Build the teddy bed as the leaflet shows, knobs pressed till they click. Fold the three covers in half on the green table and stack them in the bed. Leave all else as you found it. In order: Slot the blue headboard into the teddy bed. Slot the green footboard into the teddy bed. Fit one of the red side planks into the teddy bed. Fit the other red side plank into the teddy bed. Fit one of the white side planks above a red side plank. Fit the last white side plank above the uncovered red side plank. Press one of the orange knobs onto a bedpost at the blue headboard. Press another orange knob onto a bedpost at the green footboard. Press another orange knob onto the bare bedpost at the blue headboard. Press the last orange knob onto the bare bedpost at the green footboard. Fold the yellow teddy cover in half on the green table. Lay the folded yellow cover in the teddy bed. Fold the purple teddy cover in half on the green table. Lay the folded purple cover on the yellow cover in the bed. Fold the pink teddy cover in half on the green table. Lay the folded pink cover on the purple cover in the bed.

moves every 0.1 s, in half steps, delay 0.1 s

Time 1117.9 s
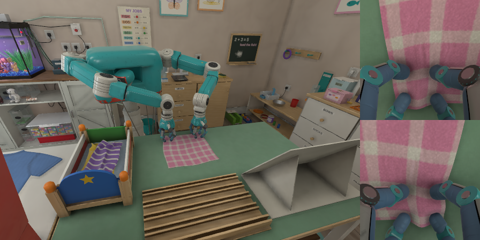C530 R487634433500600500415500552034t500476623i522500623m500523623r476500623e421561429 L530636442500600501449500414032t500522623i523500623m500477623r475500623e556562507

Rt500504501i495500500m500495500r506500500 L501510498t500495500i495500500m500505500r505500500
R510510497t500505500i495500500m500495500r506500500 L501510498t500495500i495500500m500505500r505500500
Rt500506500i494500500m500495500r506500500 L501510498t500495500i495500500m500505500r505500500
Rt500506500i494500500m500495500r506500500 L501510498t500495500i495500500m500505500r506500500
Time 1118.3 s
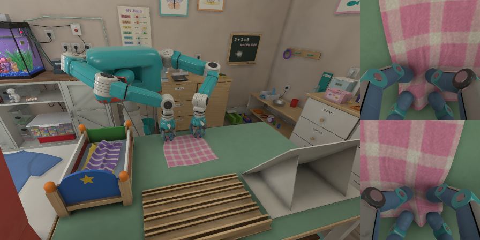C530 R488634433500600500415500552024t500481624i517500623m500518623r481500624e422561430 L529636442500600501449500414022t500516623i518500623m500482623r479500623e556562507

R508510496t500505500i494500500m500495500r506500500 L501512498t500495500i495500500m500506500r506500500
R510510497t500506500i494500500m500495500r501500500 L501512498t500494499i495500500r506500499
Rt500506499i494500499m500495499r500500499 Lt500493499i495500500m500502499r507500499
R508510496t500506499i493500499m500494499 L501510498t500498499i494500499r507500499
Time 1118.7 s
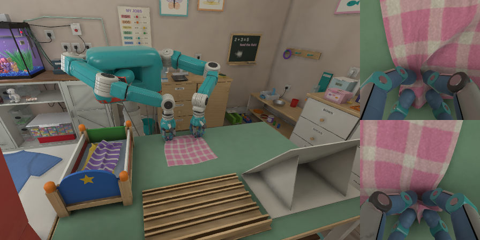C530 R488634434500600500415500552012t500487624i512500624m500513623r485500624e422561431 L529635442500600500449500414016t500513624i515500624m500484624r483500624e556562506

R510510497t500505499i498500499 Li498500499r505500500
Rt500501499m500494500 L500512500r505500500
Rm500494500 Lr505500500
Rt500502499i497500499m500497499 Lr505500500
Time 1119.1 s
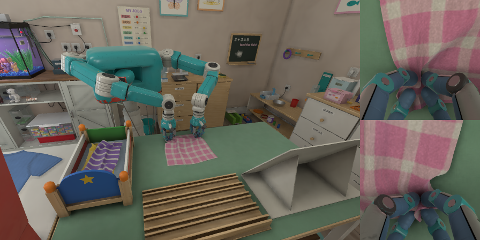C530 R489634433500600499415500552007t500490624i511500624m500510624r483500623e422561431 L528636442500600500449500414014t500511624i513500623m500484623r489500623e556563506

Rt500506497i492500496m500493496r506500497 Lm500501500r505500500
Rt500510496i487500493m500489493r511500495 Lr506500500
Rt500510495i485500492m500487492r512500494 Lt500496498i495500497m500506497r505500497
L506510499t500492496i489500495m500511495r509500494
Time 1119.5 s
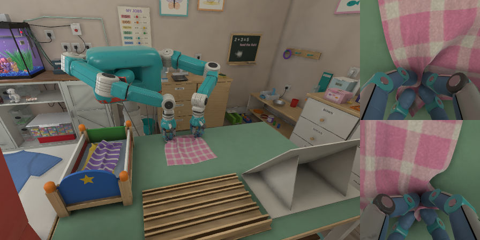C530 R489634433500600500415500552005t500491623i511500624m500509624r484500623e422561431 L528636442500600500449500414015t500511623i513500623m500484624r493500624e556563506

Ri486500493 Lt500491495i487500493m500514493r511500492
Lt500492496
Li488500494
hold
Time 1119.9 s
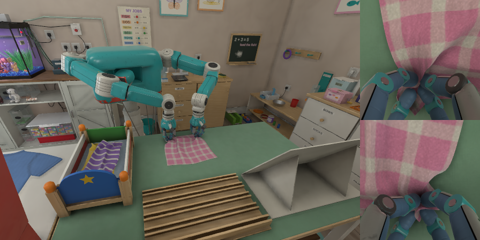C530 R489634433500600499415500552004t500491623i511500624m500509623r485500622e422561431 L528636442500600501449500414010t500509622i512500623m500485623r494500623e555563506

hold
R507504497t500514492i479500488m500481488r517500491 L504504501t500488493i481500489m500519490r518500488
R507496497t500517489i475500483m500477483r522500487 L504496501t500485491i477500485m500523486r522500484
R507484497i475500483m500476483 L506484499500502500500t500485491i476500485m500523486
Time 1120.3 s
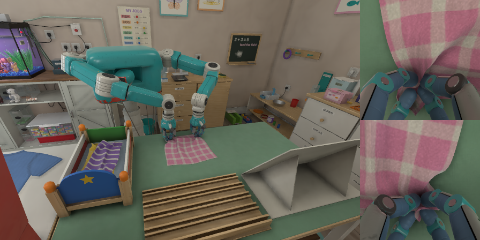C530 R489634434500600500415500552004t500492623i510500623m500509623r485500622e422561431 L528636442500600501449501414009t500508622i512500623m500486622r494500623e556562506

R506474499 L504472498r522500483
R504464498 L501464498r522500484
R504458498501500498500 L500458500
R501456498 L499456502
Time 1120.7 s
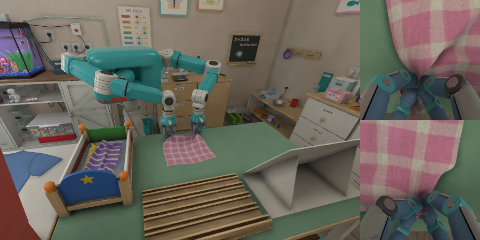C530 R489628434500600500415500552000t500495621i508500623m500509623r487500621e422557429 L528629442500600500448500415007t500507622i510500622m500487622r495500622e556559507

R497452498502500501500 L495454504t500486491
R493454500 L490454503
R490454500 L488456504
R487456501 L488458504
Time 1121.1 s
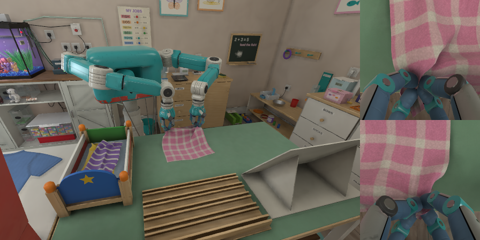C530 R487617434500600500415500552000t500495621i508500623m500509623r487500621e419550426 L526619443500600500448500415007t500507622i510500622m500487622r495500622e558554508

R489458502 L487460505
R489458505 L485458507
R487456508 L484458508
R483456510 L482456512
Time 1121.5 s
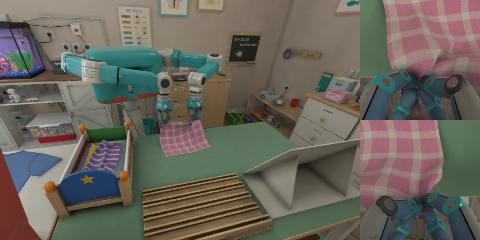C530 R483607435500600500415500552000t500495621i508500623m500509623r487500621e416543422 L523609444500600500448500415007t500507622i510500622m500487622r495500622e558549508

R481454513 L480456515
R480456518 L479458519
R481458521 L478460521
R479466522 L478466524
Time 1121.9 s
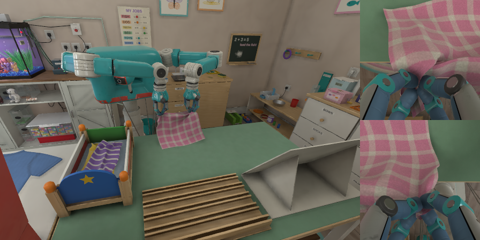C530 R478597438500600500415500552000t500495621i508500623m500509623r487500621e412536419 L518598447500600500448500415007t500507622i510500622m500487622r495500622e558544509

R480472525 L478470524
R480480528 L480480528
R481488531 L480490532
R481494538 L480496539
